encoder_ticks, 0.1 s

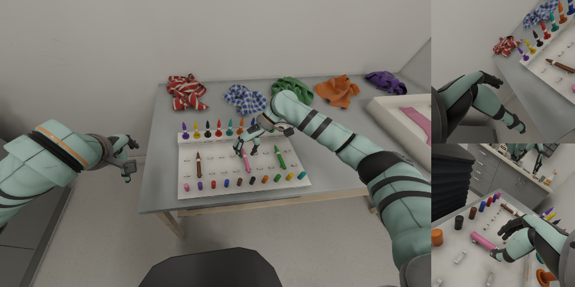R joints 53 50 -41 86 132 -98 -20, 470 -172 54, -26 0 -96, 1 100 0, 30, tips 13 18 105, 20 61 106, 5 61 105. L joints 49 49 -27 144 108 -153 133, 400 170 177, 0 0 -100, -100 0 0, 81, tips 13 10 103, 18 -89 104, 3 -90 105. Torso joints 223. Base. Camera 153 -10 539, 61 -9 -79, -13 -99 2
2652,2616,1578,3026,3555,936,1824,30,13,18,105,20,61,106,5,61,105,2600,2605,1741,3687,3277,309,3560,81,13,10,103,18,-89,104,3,-90,105,223,0,0,2048

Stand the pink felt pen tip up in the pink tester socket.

2642,2608,1579,3017,3541,943,1808,26,13,21,105,20,57,106,5,59,105,2599,2604,1742,3686,3276,309,3559,81,13,10,103,18,-89,104,3,-90,105,223,0,0,2048
